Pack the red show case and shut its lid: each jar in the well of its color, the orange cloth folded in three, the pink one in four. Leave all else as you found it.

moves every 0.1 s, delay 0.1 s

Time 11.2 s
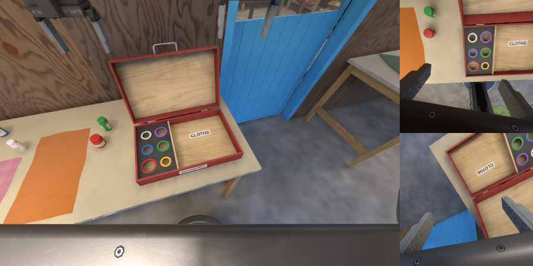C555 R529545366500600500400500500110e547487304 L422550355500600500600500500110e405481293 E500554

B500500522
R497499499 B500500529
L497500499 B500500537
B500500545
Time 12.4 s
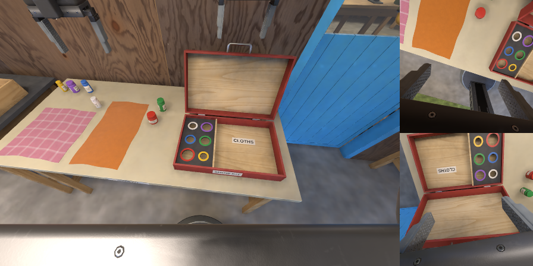C555 R528545366500600500400500500110e544487305 L421550355500600500600500500110e403481290 E500554

B500500582
L500500499 B500500583
B500500584
B500500581
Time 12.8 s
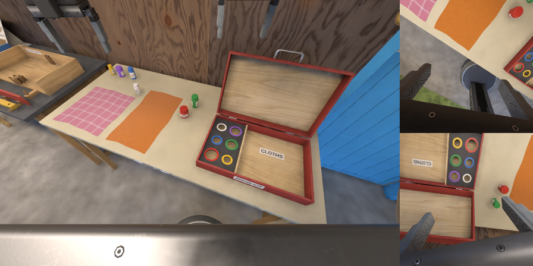C555 R528545366500600500400500500110e544487305 L421550355500600500600500500110e402481290 E500554

L500499499 B500500578
B500500575
B500500572
B500500566
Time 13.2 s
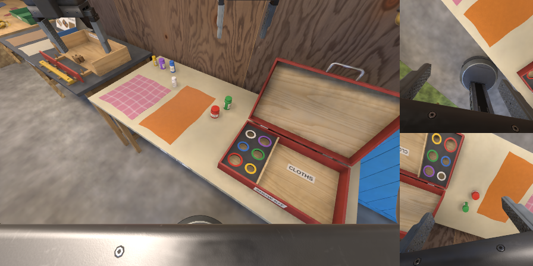C555 R528545366500600500400500500110e545487305 L421550355500600500600500500110e403481290 E500554

B500500561
B500500555
B500500547
L502500500 B500500540
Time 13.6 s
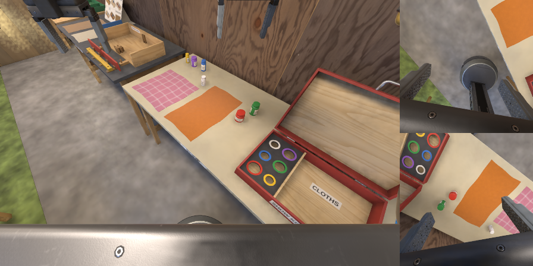C555 R528545366500600500400500500110e546487305 L421550355500600500600500500110e404481291 E500554

R502500500 B500500534
R502500500 B500500526
R502500500 L501499500 B500500517
L502499501 B500500508
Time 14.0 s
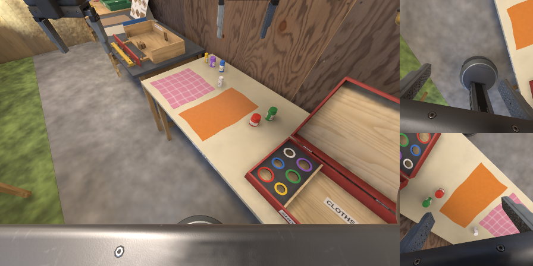C555 R529545366500600500400500500110e547487304 L422550355500600500600500500110e405481293 E500554

R502500500 B503500502
B509500499
B519500499
B529500499
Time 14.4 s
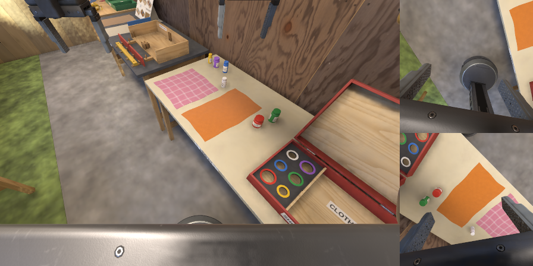C555 R529545366500600500400500500110e547487307 L422550355500600500600500500110e405481296 E500554

B537500500
R500503505 B544500499
B551500499
B558500499
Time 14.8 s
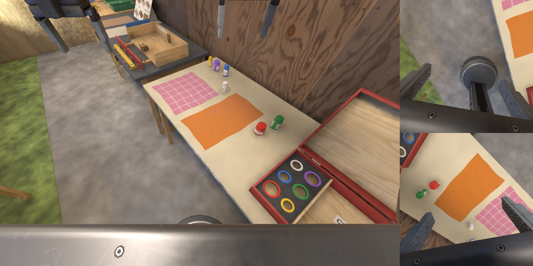C555 R529545366500600500400500500110e548487307 L422550355500600500600500500110e406481296 E500554

B561500499
B565500499
B567500499
B566500500
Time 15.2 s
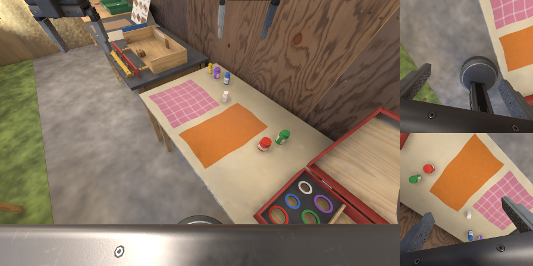C555 R529545366500600500400500500110e548487308 L422550355500600500600500500110e405481297 E500554

B565500500
B563500499
B558500499
B554500499
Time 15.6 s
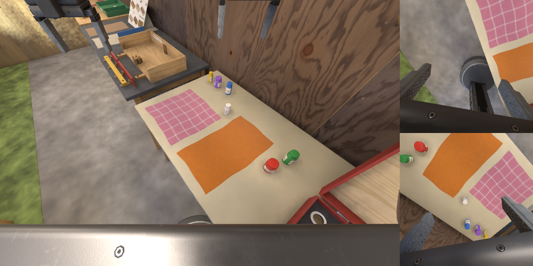C555 R529545366500600500400500500110e548487307 L422550355500600500600500500110e406481296 E500554

B547500499
B540500499
B531500500
B521500500
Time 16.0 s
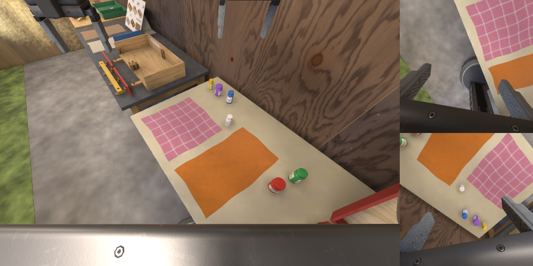C555 R529546366500600500400500500110e548487304 L422550355500600499600500500110e406481293 E500554

B512500500
B505500499
B500500494
B499500485
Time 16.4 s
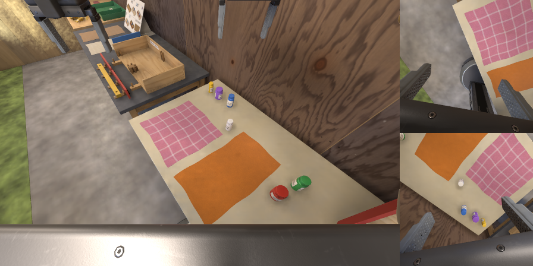C555 R529545366500600500400500500110e548487303 L422550355500600500600500500110e406481293 E500554

B500500475
L503500501 B500500466
R503501502 B500500458
R503500500 L502500501 B500500450
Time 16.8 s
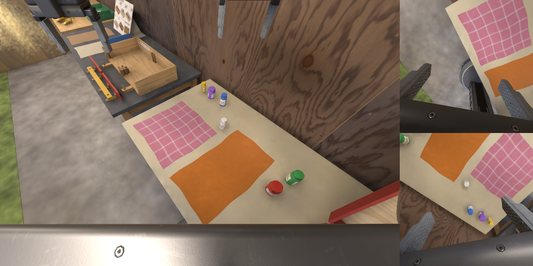C555 R529545366500600500400500500110e550487303 L422550355500600500600500500110e407481295 E500554

B500500443
L502499499 B500500437
B500500431
B500500426
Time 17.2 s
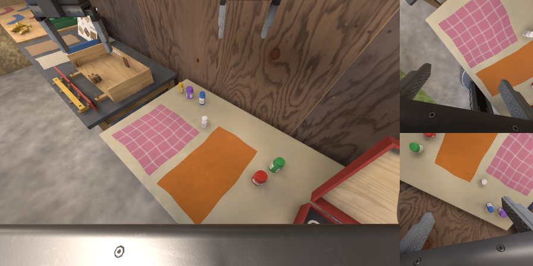C555 R529545366500600500400500500110e551486303 L422550355500600500600500500110e408481296 E500554

R502500500 B500500424
B500500420
B500500419
B500500418
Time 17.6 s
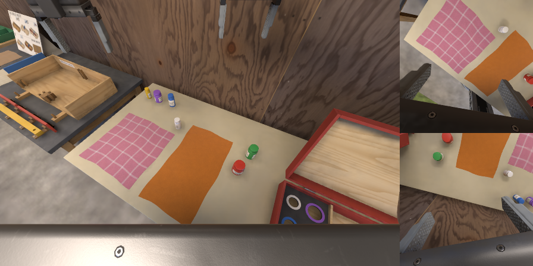C555 R530545366500600500400500500110e551486302 L422550355500600500600500500110e408481296 E500554

R500500499 B500500418
L500500500 B500500419
B500500423
B500500425
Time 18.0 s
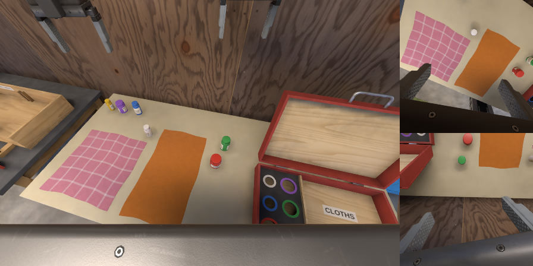C555 R530545366500600500400500500110e551486302 L422550355500600500600500500110e408481296 E500554

B500500430
B500500436
R499499499 B500500443
B500500449
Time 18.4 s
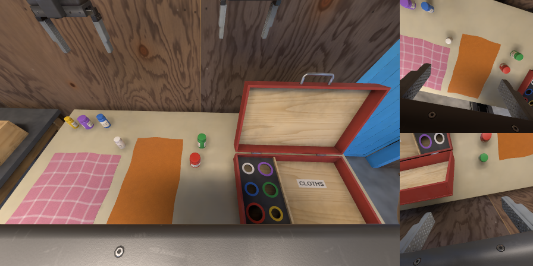C555 R530545366500600500400500500110e550486303 L422550355500600500600500500110e407481295 E500554

L498500499 B500500455
R499500500 B500500464
B500500473
L499499499 B500500482
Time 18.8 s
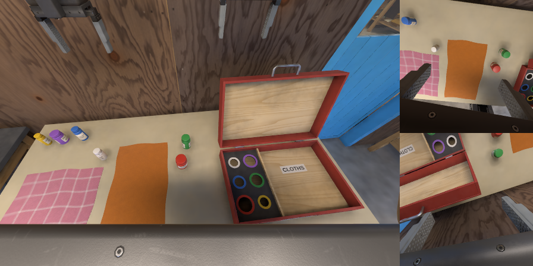C555 R529545366500600500400500500110e548486304 L422550355500600500600500500110e406481293 E500554

R498499499 L498500499 B500500491
R497499499 L497500499
hold
R499500500
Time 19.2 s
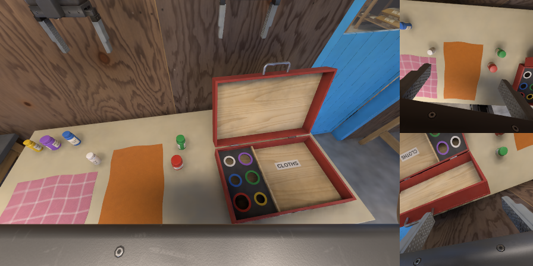C555 R529545366500600500400500500110e548487304 L422550355500600500600500500110e405481293 E500554

hold
hold
hold
hold
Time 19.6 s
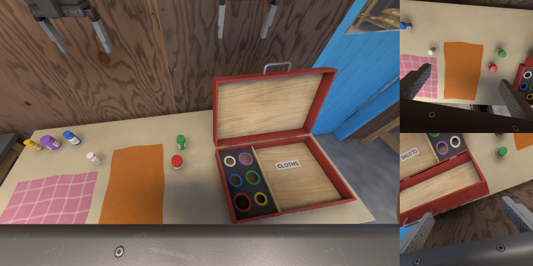C555 R529545366500600500400500500110e548487304 L422550355500600500600500500110e405481293 E500554

hold
R496506497501498500500
R492514494501496501460e524496501
R485526489503492502500e536495501
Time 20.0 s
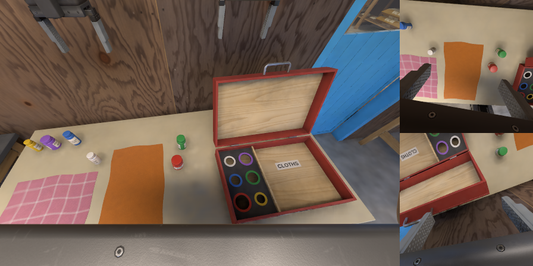C555 R528547365500600501400500498110e553486305 L422550355500600500600500500110e406481293 E500554

R478536484504489502500e539500504
R472542480505487503500e536510511
R470544479505486503500e528518516
R470545479506486504500e519521517
